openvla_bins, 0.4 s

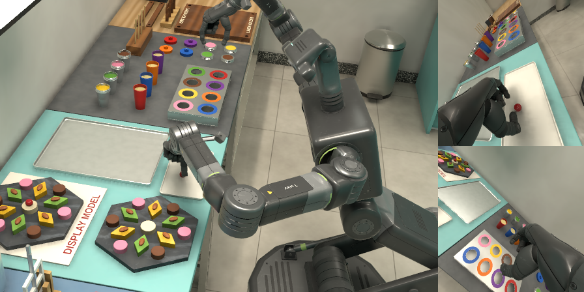R -17 -342 1923, -7 80 59, -100 -5 -5, 32, tips 15 14 124, 15 79 126, 6 44 74, -10 40 66, -21 39 59. L -109 66 1751, -7 80 60, 20 60 -78, 20, tips 16 -23 106, 17 -71 108, 7 -44 74, -10 -41 66, -21 -39 60. Base. Camera 1139, 7 -80 -60

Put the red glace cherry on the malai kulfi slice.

128 128 128 128 128 128 85 128 128 128 128 128 128 128 128 128 128 128 128 128 128 128 127 144 140 128 128 128 32 129 124 128 129 132 128 128 128 128 128 128 128 128 128 128 128 128 128
